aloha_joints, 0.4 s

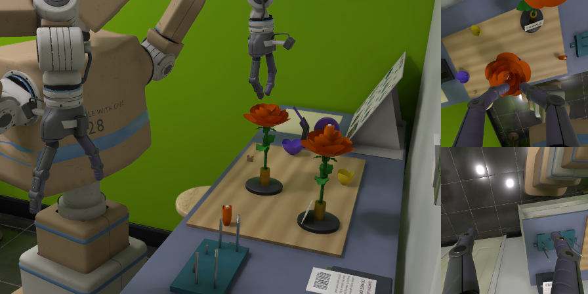R joints 163 40 -137 108 -84 47 48, 332 -364 235, 0 0 -100, 0 100 0, 126, tips 0 -74 146, 0 74 147. L joints 159 13 -134 90 -73 56 -123, 401 239 281, 9 6 -99, -6 -100 -6, 16, tips 0 17 146, 0 -16 147. Torso joints 387. Base. Camera 963 -981 651, -45 81 -36, 87 50 4
[2.769, 0.235, -2.336, 1.578, -1.267, 0.969, -2.147, 0.13, 0.000, 0.017, 0.146, 0.000, -0.016, 0.147, 2.853, 0.699, -2.398, 1.886, -1.464, 0.821, 0.845, 1.00, 0.000, -0.074, 0.146, 0.000, 0.074, 0.147, 0.387, 0.000, 0.000, 0.000]

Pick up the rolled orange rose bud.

[2.785, 0.206, -2.362, 1.535, -1.283, 1.010, -2.190, 0.14, 0.000, 0.018, 0.146, 0.000, -0.016, 0.147, 2.853, 0.698, -2.398, 1.885, -1.464, 0.821, 0.845, 1.00, 0.000, -0.074, 0.146, 0.000, 0.074, 0.147, 0.387, 0.000, 0.000, 0.000]
